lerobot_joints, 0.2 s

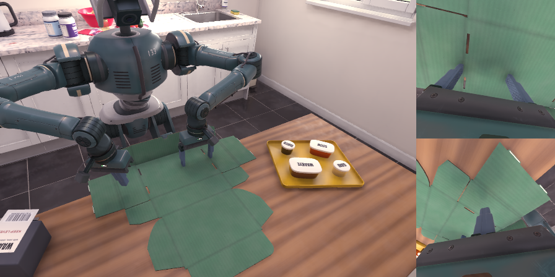R joints 102 50 -107 105 -75 71 -88, 450 -180 902, -1 23 -97, -66 -74 -17, 0. L joints 95 29 -102 104 -89 80 -110, 430 82 865, 0 0 -100, -7 -100 0, 96. Torso joints 333. Base. Camera 1015 -241 1473, -67 42 -61, 51 86 3
{"right_j1.pos": 102.4, "right_j2.pos": 50.2, "right_j3.pos": -106.7, "right_j4.pos": 105.3, "right_j5.pos": -75.3, "right_j6.pos": 70.7, "right_j7.pos": -87.7, "right_grip.pos": 0, "left_j1.pos": 94.5, "left_j2.pos": 28.8, "left_j3.pos": -102.0, "left_j4.pos": 103.7, "left_j5.pos": -88.5, "left_j6.pos": 79.5, "left_j7.pos": -109.9, "left_grip.pos": 87, "t1.pos": 333.5, "forward.pos": 0.0, "left.pos": 0.0, "turn_left.pos": 0.0}

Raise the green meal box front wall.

{"right_j1.pos": 101.4, "right_j2.pos": 54.5, "right_j3.pos": -105.3, "right_j4.pos": 103.9, "right_j5.pos": -72.5, "right_j6.pos": 66.9, "right_j7.pos": -74.8, "right_grip.pos": 0, "left_j1.pos": 93.8, "left_j2.pos": 28.7, "left_j3.pos": -102.7, "left_j4.pos": 103.6, "left_j5.pos": -88.8, "left_j6.pos": 79.3, "left_j7.pos": -110.0, "left_grip.pos": 87, "t1.pos": 333.0, "forward.pos": 0.1, "left.pos": 0.0, "turn_left.pos": 0.0}
